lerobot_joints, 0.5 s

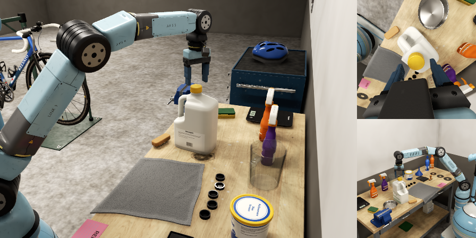R joints -39 35 29 62 -16 87 -74, 595 611 299, 0 0 -100, 67 75 0, 66. Camera 936 -479 695, -32 84 -44, 94 35 -2
{"j1.pos": -39.3, "j2.pos": 35.1, "j3.pos": 28.7, "j4.pos": 61.6, "j5.pos": -16.0, "j6.pos": 86.9, "j7.pos": -73.9, "grip.pos": 70}

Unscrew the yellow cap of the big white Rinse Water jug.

{"j1.pos": -41.1, "j2.pos": 34.6, "j3.pos": 24.2, "j4.pos": 65.5, "j5.pos": -13.4, "j6.pos": 82.6, "j7.pos": -52.9, "grip.pos": 27}
